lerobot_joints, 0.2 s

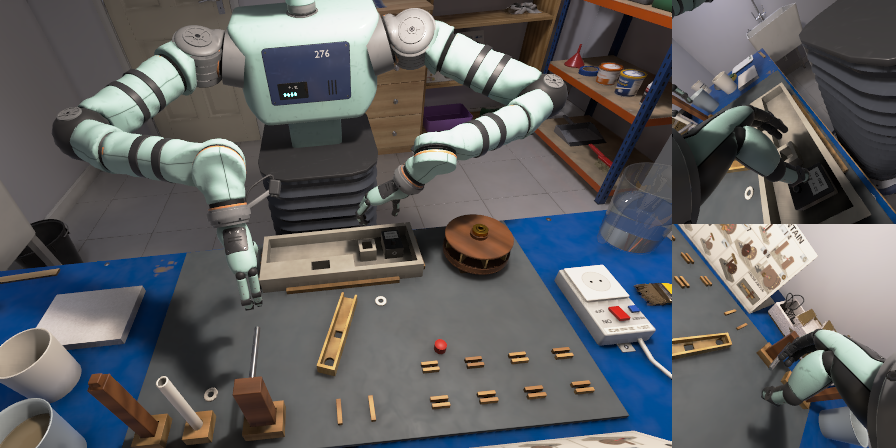R joints 74 52 -68 107 72 -85 92, 542 -110 185, 0 -1 -100, 99 14 0, 43, tips 13 11 104, 17 67 105, 4 66 105. L joints 48 65 -57 126 110 -67 -1, 312 133 120, -24 1 -97, -9 99 4, 56, tips 13 -5 105, 18 -74 105, 4 -73 105. Torso joints 253. Base. Camera 936 32 650, -75 0 -66, 7 100 -7
{"right_j1.pos": 74.3, "right_j2.pos": 52.1, "right_j3.pos": -67.7, "right_j4.pos": 106.8, "right_j5.pos": 71.8, "right_j6.pos": -84.6, "right_j7.pos": 92.1, "right_grip.pos": 53, "right_thumb_x.pos": 12.5, "right_thumb_y.pos": 11.4, "right_thumb_z.pos": 104.3, "right_index_x.pos": 17.3, "right_index_y.pos": 66.7, "right_index_z.pos": 105.4, "right_middle_x.pos": 3.7, "right_middle_y.pos": 66.5, "right_middle_z.pos": 104.9, "left_j1.pos": 47.7, "left_j2.pos": 65.2, "left_j3.pos": -57.2, "left_j4.pos": 126.1, "left_j5.pos": 109.7, "left_j6.pos": -66.7, "left_j7.pos": -1.3, "left_grip.pos": 70, "left_thumb_x.pos": 12.6, "left_thumb_y.pos": -4.7, "left_thumb_z.pos": 104.9, "left_index_x.pos": 18.1, "left_index_y.pos": -74.0, "left_index_z.pos": 104.9, "left_middle_x.pos": 3.6, "left_middle_y.pos": -73.4, "left_middle_z.pos": 105.5, "t1.pos": 253.4, "forward.pos": 0.0, "left.pos": 0.0, "turn_left.pos": 0.0}

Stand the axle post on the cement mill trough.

{"right_j1.pos": 74.4, "right_j2.pos": 52.1, "right_j3.pos": -67.7, "right_j4.pos": 106.8, "right_j5.pos": 71.8, "right_j6.pos": -84.7, "right_j7.pos": 92.2, "right_grip.pos": 53, "right_thumb_x.pos": 12.7, "right_thumb_y.pos": 11.5, "right_thumb_z.pos": 104.3, "right_index_x.pos": 17.5, "right_index_y.pos": 66.8, "right_index_z.pos": 104.7, "right_middle_x.pos": 3.7, "right_middle_y.pos": 66.6, "right_middle_z.pos": 104.9, "left_j1.pos": 47.6, "left_j2.pos": 65.2, "left_j3.pos": -57.1, "left_j4.pos": 126.1, "left_j5.pos": 109.8, "left_j6.pos": -66.7, "left_j7.pos": -1.5, "left_grip.pos": 70, "left_thumb_x.pos": 12.4, "left_thumb_y.pos": -4.2, "left_thumb_z.pos": 104.7, "left_index_x.pos": 18.2, "left_index_y.pos": -73.8, "left_index_z.pos": 104.8, "left_middle_x.pos": 3.6, "left_middle_y.pos": -73.2, "left_middle_z.pos": 105.4, "t1.pos": 253.4, "forward.pos": 0.0, "left.pos": 0.0, "turn_left.pos": 0.0}
